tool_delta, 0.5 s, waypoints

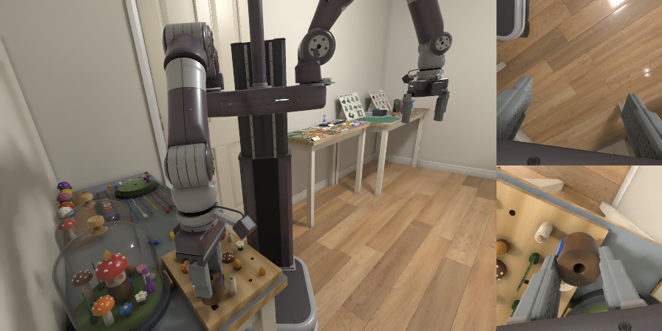R -100 328 325, 0 100 -1, -26 -1 -96, 41. L 582 142 769, 0 100 0, 100 0 -8, 94. Base. Camera 1199, -3 32 95, 100 8 0

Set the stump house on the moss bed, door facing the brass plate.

R473479399501499501493 L500500500500500500500 B500500500
